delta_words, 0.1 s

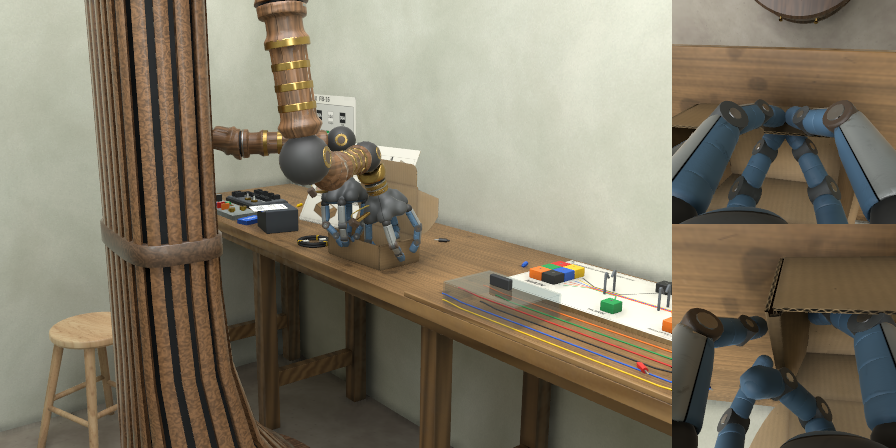R 171 547 1983, 35 93 13, 12 -18 98, 0, tips 0 -37 179, 51 -4 183, 0 -25 114, -31 -1 181. L 25 538 2046, 5 98 -18, -98 8 16, 4, tips 0 15 178, 13 2 176, 0 -8 177, -9 2 178. Base. Camera 594, 0 23 97, 100 1 0

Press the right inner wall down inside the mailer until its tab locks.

R right 1 up 7 away 2 tipaway 5 ccw 1 tipright 4t500500500i500498499m500500500r500499501 L left 1 down 5 away 1 tipaway 0 close 4t496481489i489490494m497536469r536508470 B500500500
